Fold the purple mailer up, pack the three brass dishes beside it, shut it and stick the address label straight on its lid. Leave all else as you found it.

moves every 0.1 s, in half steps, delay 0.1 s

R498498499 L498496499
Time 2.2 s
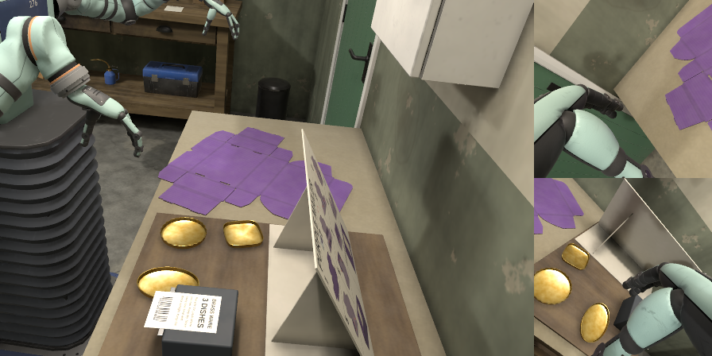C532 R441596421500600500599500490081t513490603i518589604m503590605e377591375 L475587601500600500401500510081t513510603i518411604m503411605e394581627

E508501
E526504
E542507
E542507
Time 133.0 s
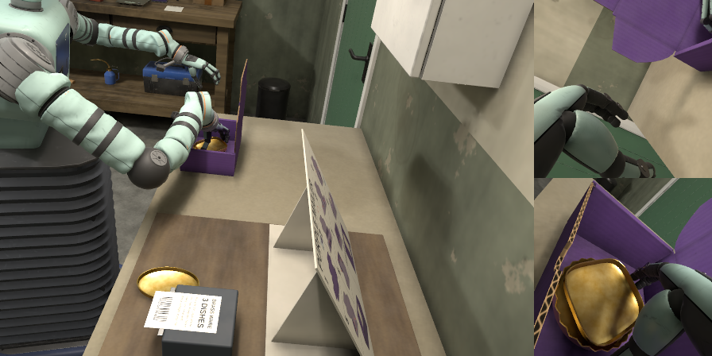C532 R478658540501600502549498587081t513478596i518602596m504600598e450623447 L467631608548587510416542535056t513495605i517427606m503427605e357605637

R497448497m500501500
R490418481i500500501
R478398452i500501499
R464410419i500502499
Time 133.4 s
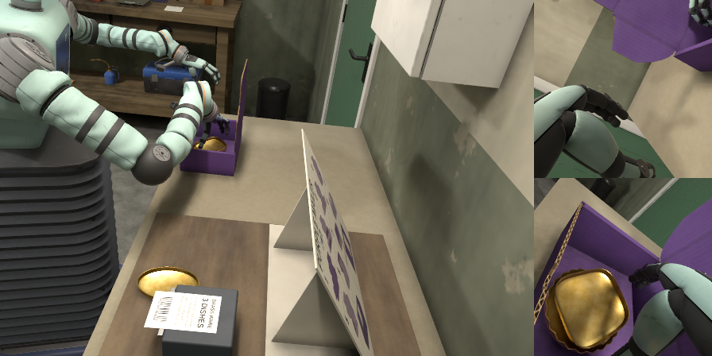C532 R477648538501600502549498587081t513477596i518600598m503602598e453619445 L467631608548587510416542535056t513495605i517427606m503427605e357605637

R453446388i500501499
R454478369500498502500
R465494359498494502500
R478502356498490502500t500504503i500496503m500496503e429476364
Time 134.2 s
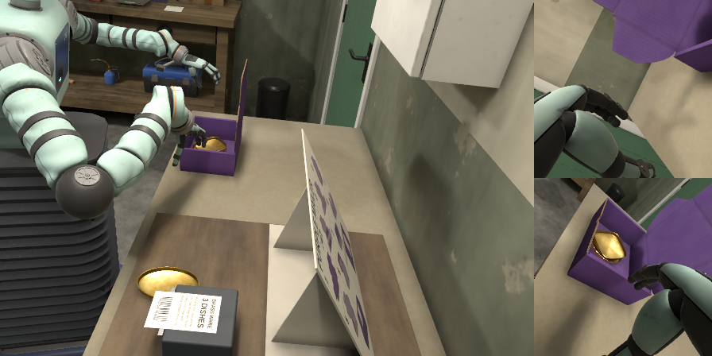C532 R466636485501600502540498592081t513480598i518598599m503599600e433605394 L467631608548587510417542535056t513495605i517427606m503427605e357605637

R504510356498482502500t500499500i500499500m500499501e408432433
R504510356498482502500t500501500i500500501e414440451
R504510356498484500500t500506503i500497502m500499501e425458468
R505510354498484500500t499500500i500502499m500501500e435480478
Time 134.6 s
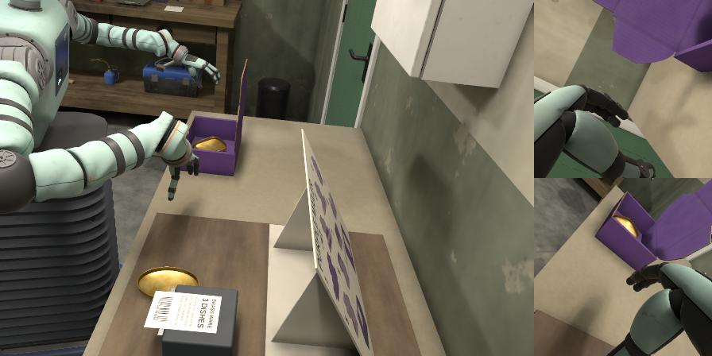C532 R468639453500600502527498596081t513481599i518596600m503597600e412590379 L467631608548587510417542535056t513495605i517427606m503427605e357605637

R504510356498482500500t500499500i500501499e453496488
R504510356498484502500m500501500e465502492
R505510354496488501500e478498495
R503508372
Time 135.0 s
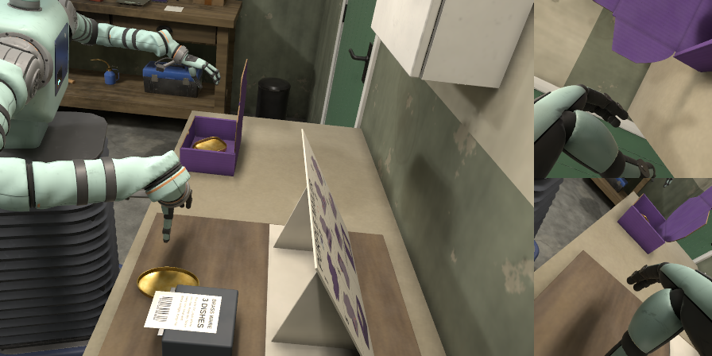C532 R469641422500600502515498599081t513482599i518597600m503598601e400589375 L467631608548587510416542535056t513495605i517427606m503427605e358605637

R501506402498498500500
R499502436
R498500471
R497498493
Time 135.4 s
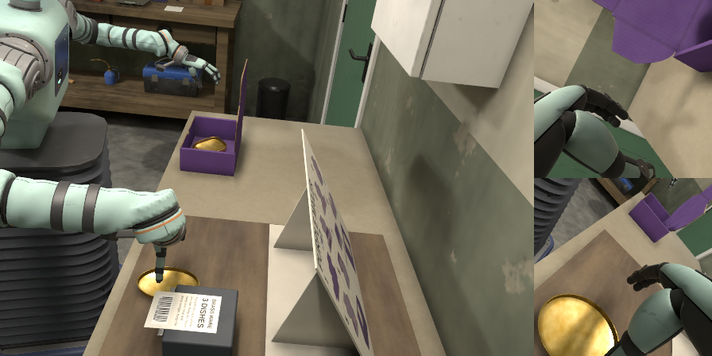C532 R470643400500600502512498599081t513482599i518597599m503598601e398589375 L467631607548587510416542535056t513495605i517427606m503427605e358605637

hold
hold
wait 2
R498498502
hold
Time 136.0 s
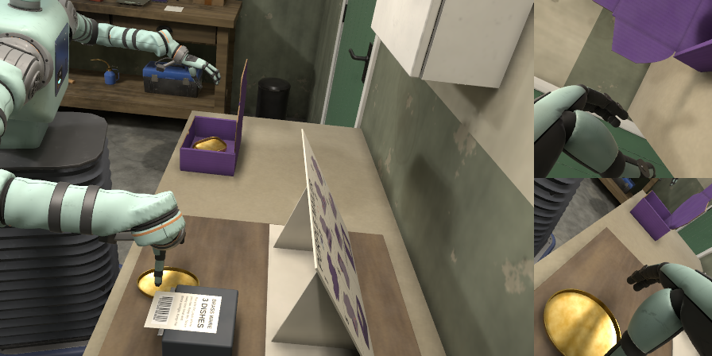C532 R470643399500600501512499599081t513482599i518597599m503598601e398589375 L467631607548587510416542535056t513495605i517427606m503427605e358605637

hold
hold
R497512503500492500500t500502501m500499500
R495530505502482500500t500506502i500498501m500498501
R493546503502478500500t500501500i500501499m500499500
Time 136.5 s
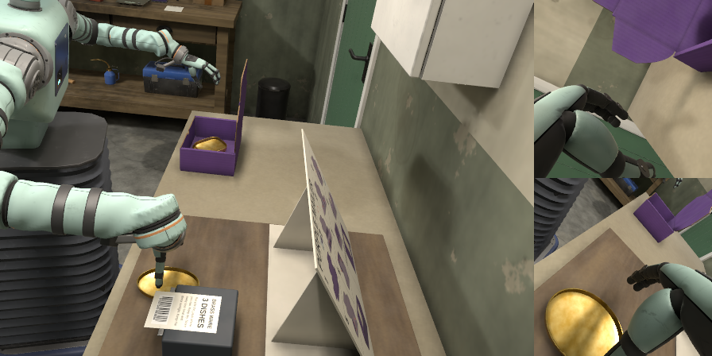C532 R469646400500600501507499600081t513482599i518597599m503598601e399590375 L467631607548587510416542535056t513495605i517427606m503427605e358605637

R493556503502478498500t500504502i500498501m500498501
R496548501500486498500t500506502i500496501m500497500
R498534502500496500500t500511504i500493503m500496501
R498516502
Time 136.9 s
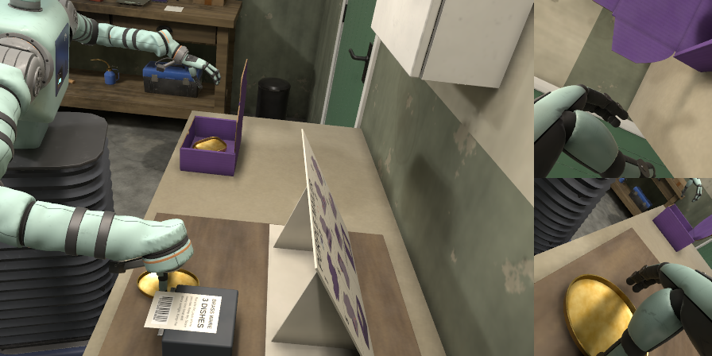C532 R469658400500600502495498600081t513490602i518593601m503594601e402599378 L467631607548587510416542535056t513495605i517427606m503427605e358605637

Rt500506501
Rt500489496i500505499m500503500
Rt500489496i500505499m500501501
Rt500491497i500501501m500498502
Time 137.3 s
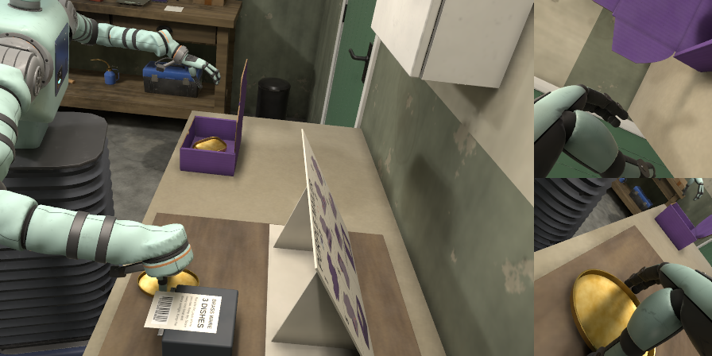C532 R469659400500600502495498600081t513490602i518593602m503594602e403599378 L467631607548587510416542535056t513495605i517427606m503427605e358605637

Ri500496503m500496503
Rt500499500i500494503m500495502
Ri500493503m500495502
Ri500494502m500495501
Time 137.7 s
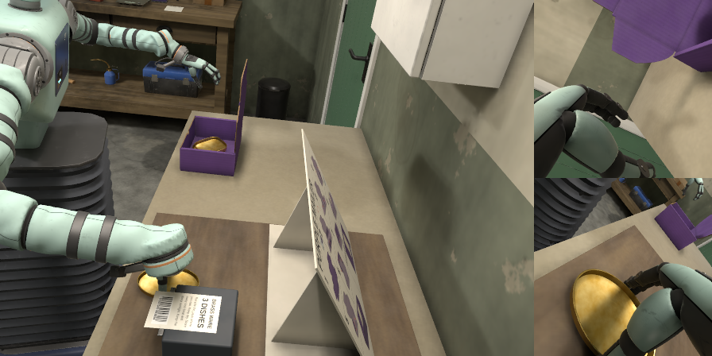C532 R469659400500600502495498600081t513484600i518590604m503590605e403599378 L467631607548587510416542535056t513495605i517427606m503427605e358605637

R498498500i500499500m500495500
Ri500501500m500495500
Rm500495500
Rm500495500
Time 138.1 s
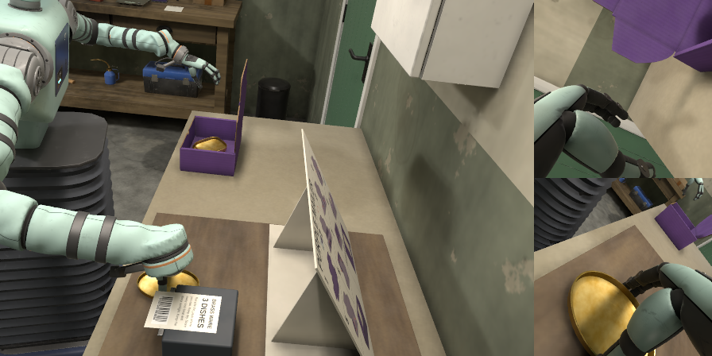C532 R469659400500600502495498600081t513483600i518588605m504584605e403599378 L467631607548587510416542535056t513495605i517427606m503427605e358605637

Ri500502500m500495500
Rt500505501i500499500m500499500
Rt500511503i500495501m500499500
Rt500519505i500489503m500496500
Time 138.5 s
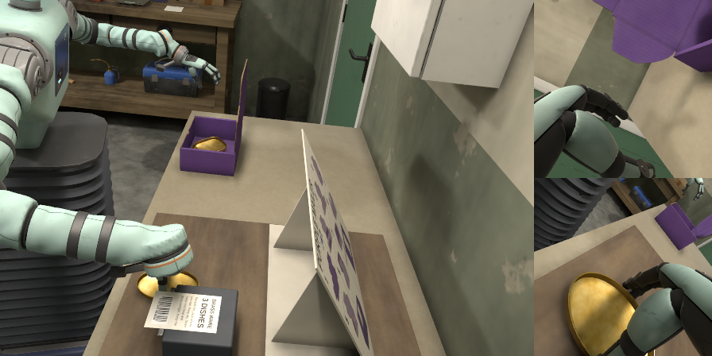C532 R469659400500600502495498600081t513485601i518587605m504581605e403600378 L467631607548587510416542535056t513495605i517427606m503427605e358605637

Rt500520504i500490502m500494500
hold
Rt500518504i500491502m500494500
Rt500518503
Rm500495500
hold
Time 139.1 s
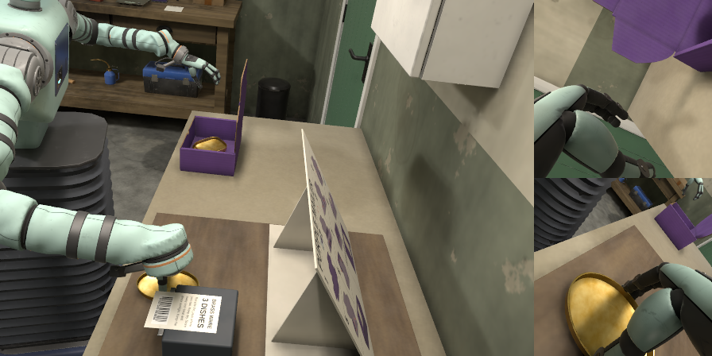C532 R469658400500600502495498600078t513490603i518582606m504579605e403599378 L467631608548587510416542535056t513495605i517427606m503427605e358605637

hold
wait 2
R498490500
R498480502
R498458502
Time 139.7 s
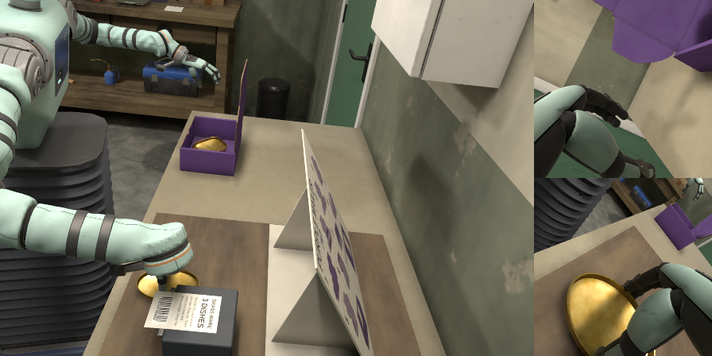C532 R469657400500600502495498600078t513491603i518583606m504580605e402598377 L467631607548587510416542535056t513495605i517427606m503427605e358605637

R498442500
R498458502
hold
R498494500
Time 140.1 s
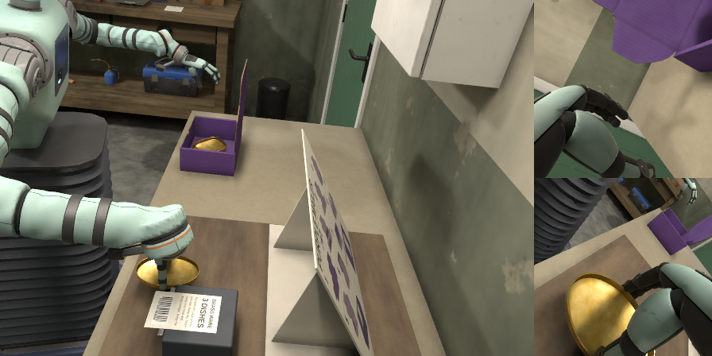C532 R468649400500600502495498600078t513491603i518583606m504580605e402593376 L467631608548587510416542535056t513495605i517427606m503427605e358605637

hold
R499496506 L497496497
R499492535 L491488478495502505500
R497486569500502500500t501516503m500494500 L485480456489504512500
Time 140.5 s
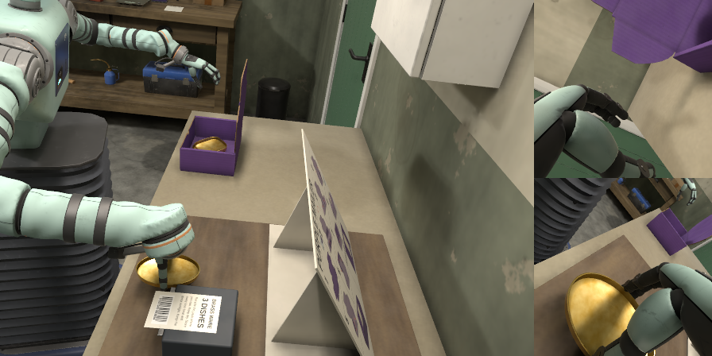C532 R469649402500600502495498600078t513491603i518583606m504580605e402593376 L467631606548587509416542535056t513495605i517427606m503427605e358605637

R498482604500508500500 L482472433476508526500
R498478633500514500500 L477466417463512539500
R497476645500514498500 L476462411458512544500
R497476645502514498500 L476462413463512541500
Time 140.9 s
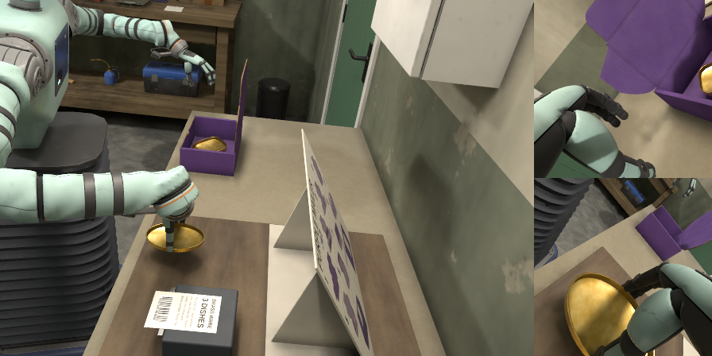C532 R469645430500600501503499600078t513490603i518583606m504580605e405593377 L461624587523596484409527533056t513495605i517427606m503427605e367595640

R497474645504516499500 L477470427476508526500
R497474645502516498500 L483476447
R497474645502516498500e579536544 L488486471
R497474647502514498500e588548558 L494494490
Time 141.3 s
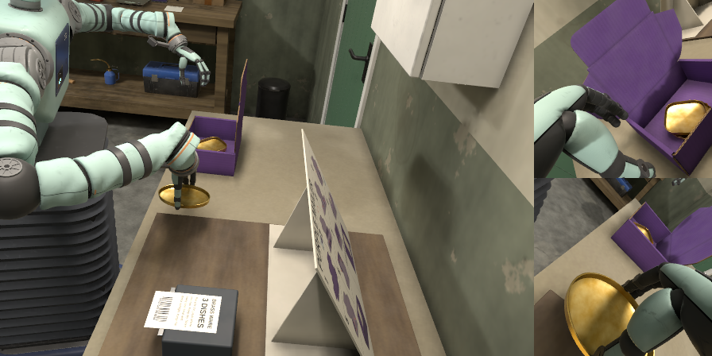C532 R469641462500600501515499599078t513490603i518583606m504580605e420598383 L457620575511596474408520533056t513495605i517427606m503427605e373592640

R497474647502514498500e595548574
R499474647502516500500e597546590
R499474647504516501500
R497474647502514498500
